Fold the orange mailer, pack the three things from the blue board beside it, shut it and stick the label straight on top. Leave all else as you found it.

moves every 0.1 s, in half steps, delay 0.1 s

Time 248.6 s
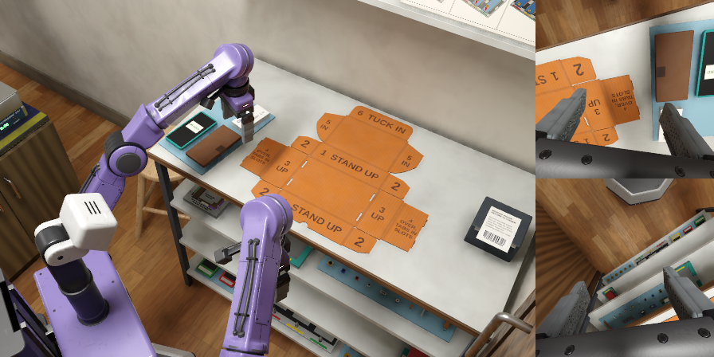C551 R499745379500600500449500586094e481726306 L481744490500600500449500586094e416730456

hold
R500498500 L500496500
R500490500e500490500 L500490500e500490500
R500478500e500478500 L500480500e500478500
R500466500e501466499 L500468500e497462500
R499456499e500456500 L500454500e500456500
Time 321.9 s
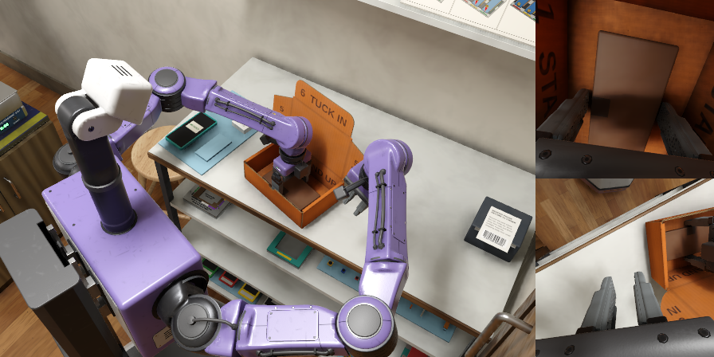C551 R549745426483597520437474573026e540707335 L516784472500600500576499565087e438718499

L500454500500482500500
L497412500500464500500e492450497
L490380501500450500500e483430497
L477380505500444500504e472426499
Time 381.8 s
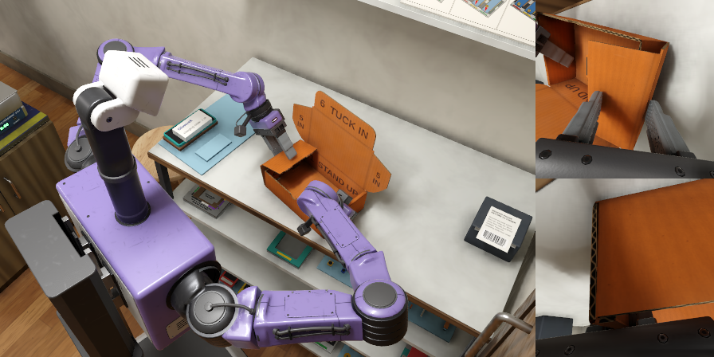C551 R554780446547579540435500576013e548714345 L514766484548581465450558564056e406709517

hold
hold
hold
hold
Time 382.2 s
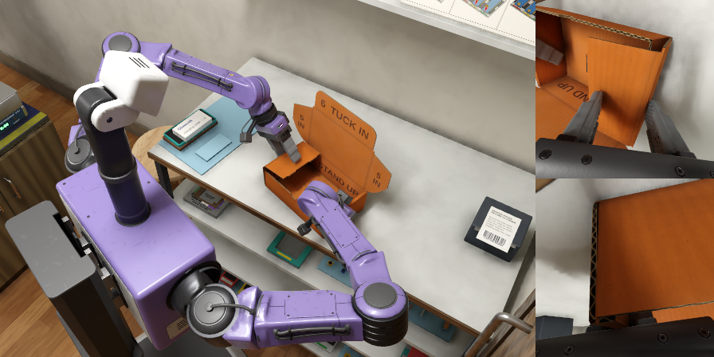C551 R554780446547579540435500576013e548714345 L516765483546586476446548569056e410703515

L506508497510498499500
L509516497523496498500
L511522498531492498500
L510520499531492498500
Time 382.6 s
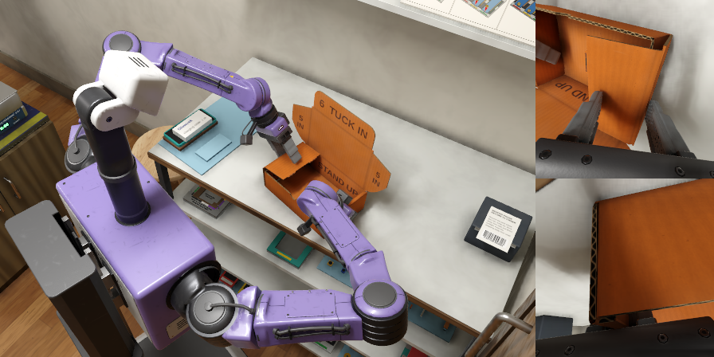C551 R554780446547579540435500576013e548714345 L516767483546587481445544571056e411701514

L508522500531492498500e530470480
L508520503531492498500
L507522505531492498500
L507520505530492497500
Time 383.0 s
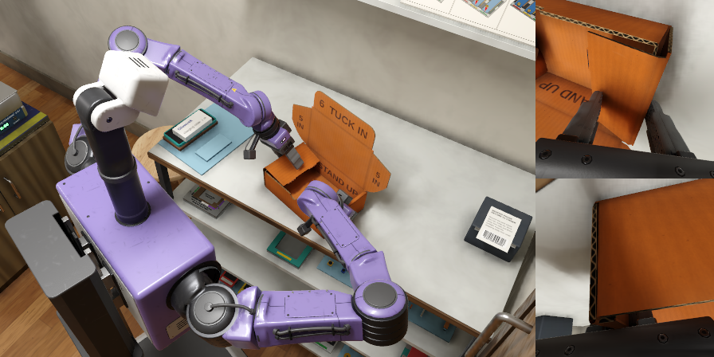C551 R554780446547579540435500576013e548714345 L518770483547588501442530576056e417696511

L505520506528492498500
L501522507527494500500
L500522511527494500500
L497524517528492498500
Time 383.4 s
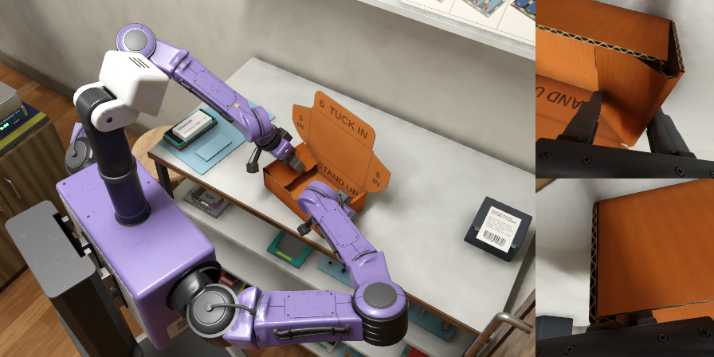C551 R554780446547579540435500576013e548714345 L519773484548586518439518577056e423691506

L493526522531492498500e536492477
L488526525533492500500e535494479
L491518519524494499500
hold
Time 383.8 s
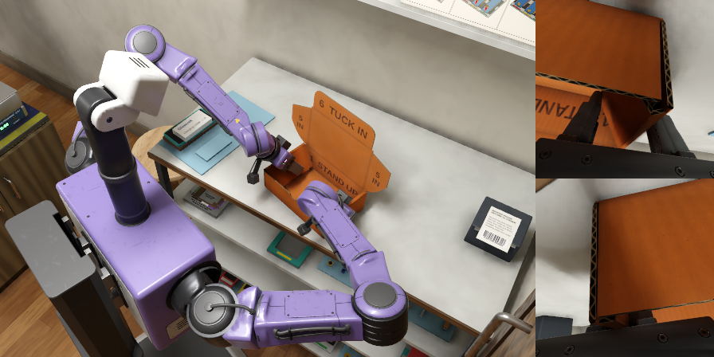C551 R554780446546579540435500576013e548714345 L517778487547581535436504576056e429689502

hold
hold
hold
L500500500500500500460
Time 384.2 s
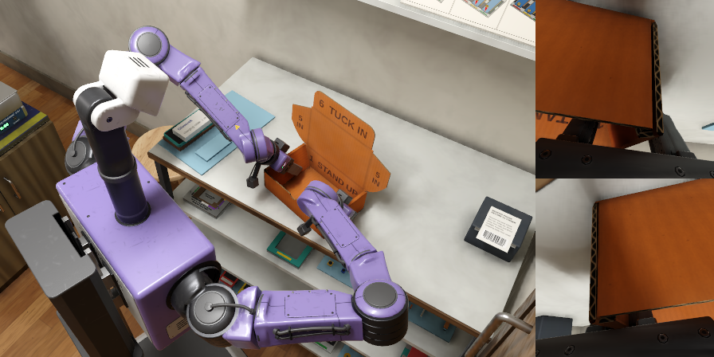C551 R554780446546579540435500576013e548713345 L517779489547579540434500575056e431689501

L500500500500500500460
L500500500500500500460
L497502506501500501476
hold
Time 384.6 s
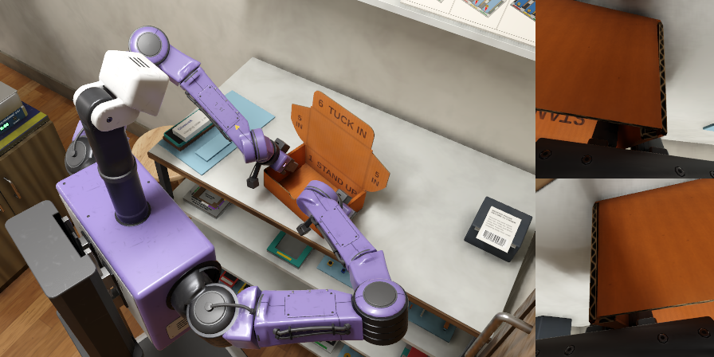C551 R553780446546579540435500576013e548713346 L517779488547579540435501576018e431689501

L500502500
hold
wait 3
L500508500
L500518500
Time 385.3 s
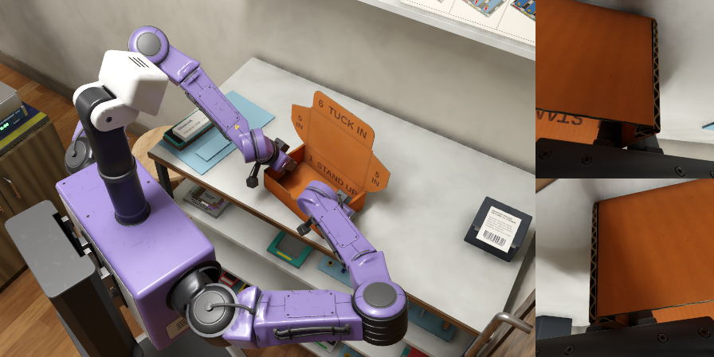C551 R553780446546579540435500576013e548714345 L517779489547579540435500576013e431688501

L500526500500500500509
L500536500
L501538501
hold
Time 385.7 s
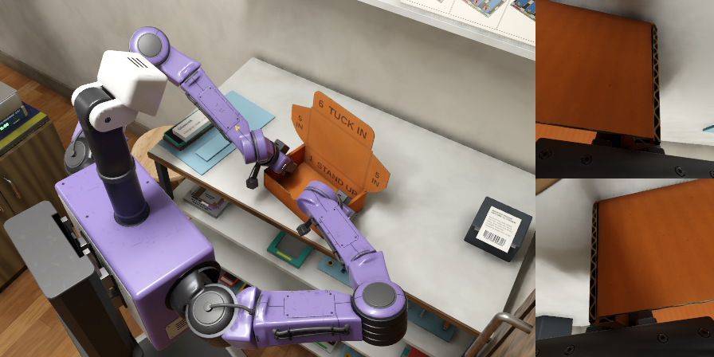C551 R553780446546579540435500576013e548714346 L517780488546579540435500576014e431689501

L501528504
hold
hold
hold
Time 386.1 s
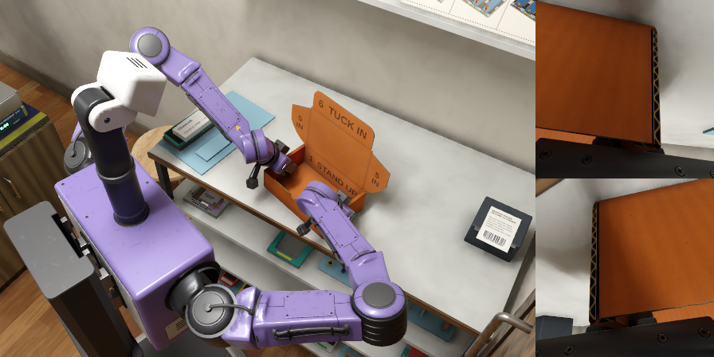C551 R553780445547579540435500576013e548714346 L517781488546580539435500576014e432689501

R504502504501500499515 L501510504504498496512
R503496503499498501500 L503492506
R499466499494498514500 L504470504
R492430491490496528500e492472474 L503444503504498496500e476478498
R485402475487494539500e489466461 L494412500497498503500
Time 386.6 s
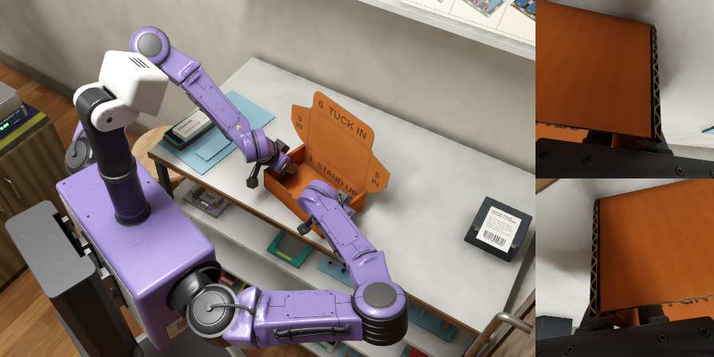C551 R553779446545581539435500576028e548713345 L517779489545580539435500576026e431688501

R486400461486494543500e488470454 L479394498488496511540
R502410443484494545500e486478450 L442408499482496516540
R522424430484494545500e486488447 L406438505481496521536
R538432421486494546500e488496451 L384468528481496521500
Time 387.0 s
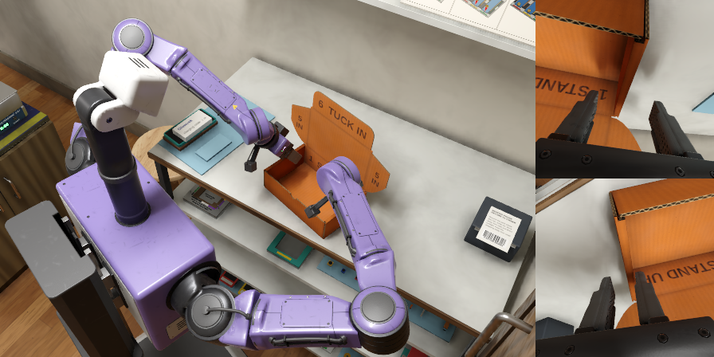C551 R552764441526590534434491574028e546707338 L515765488542583537433500575066e422683501

R543434417486494546500e489496461 L381482554481496521500
R544434415484494545500e491492476 L380494570481494521500
R543436420484492542500e493490487 L380502576479494522500
R529456443488494531500 L378506572479494522500
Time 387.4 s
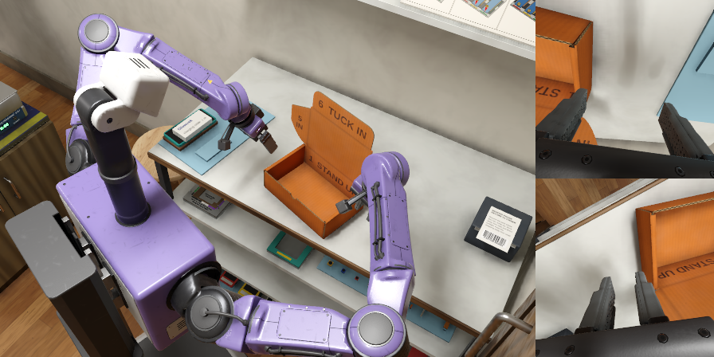C551 R559751426497597525435479573028e544707330 L493759496530591527431501573092e400685507

R515478469 L376508566479494522500
L373510563481496521500
L373512563481496521500e395596505
R500500500500500500500 L374516565481496521500e405614501
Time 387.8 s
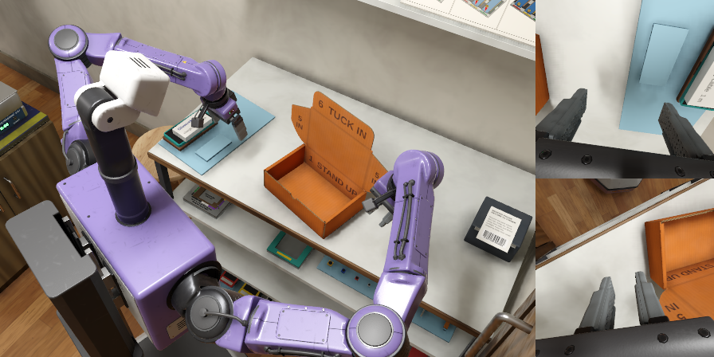C551 R563745419483597520436474573028e543705330 L472760507519597517429502570092e379696510

L379522566481496523500e421622497
L390538572481496523500e444606492
L407552576482496522500
L437544556488496517500
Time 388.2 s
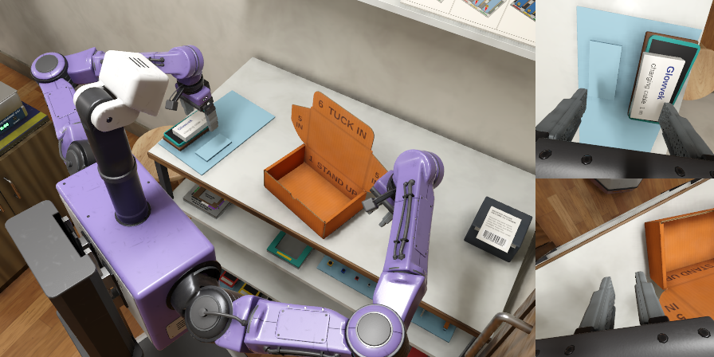C551 R563745419483597520436474573028e543706330 L451763519507600505427502569092e364716509

L468526530
hold
hold
hold
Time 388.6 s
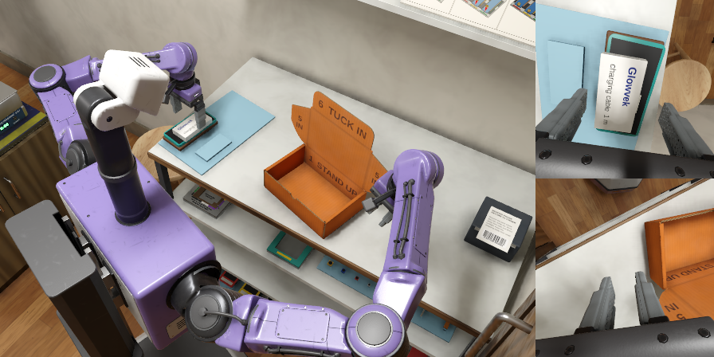C551 R563745419483597520436474573028e543705330 L443769526500600500426500567092e361722508

L500534500
L500564500
L500570500
L500550500
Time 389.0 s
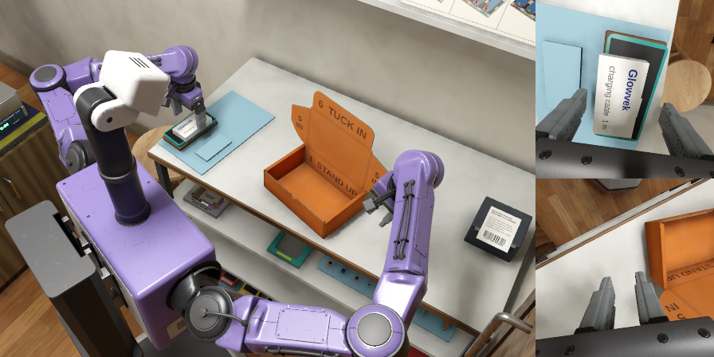C551 R563745419483597520436474573028e543705330 L443773526500600500426500567092e361723508

L500530500
L500522500
L500514500
L500508500
